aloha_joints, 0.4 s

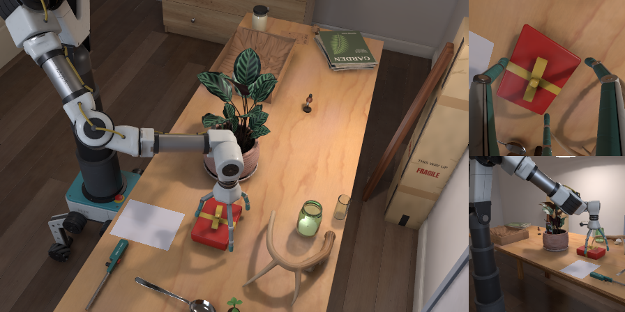R joints 42 31 -48 65 49 -84 27, 629 -336 38, 0 0 -100, 100 -9 0, 175, tips 0 -96 200, 83 48 200, -83 48 200. Torso joints 502. Base. Camera 811 -1207 1270, -13 68 -72, 97 23 4
[0.737, 0.536, -0.836, 1.140, 0.854, -1.459, 0.471, 1.00, 0.000, -0.096, 0.200, 0.083, 0.048, 0.200, -0.083, 0.048, 0.200, 0.502, 0.000, 0.000, 0.000]

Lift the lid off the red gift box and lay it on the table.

[0.737, 0.535, -0.836, 1.140, 0.853, -1.457, 0.472, 0.95, 0.000, -0.094, 0.200, 0.075, 0.044, 0.202, -0.075, 0.044, 0.202, 0.502, 0.000, 0.000, 0.000]
